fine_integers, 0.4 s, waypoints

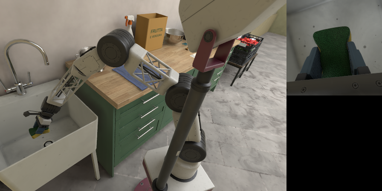R 463 826 759, -20 54 -81, 94 35 0, 48. Camera -385 516 1639, 73 -33 -60, -33 -94 12
46336,82635,75879,-14784,-21303,-4731,4816

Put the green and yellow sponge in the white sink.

47337,84356,65931,-14776,-21307,-4744,4672
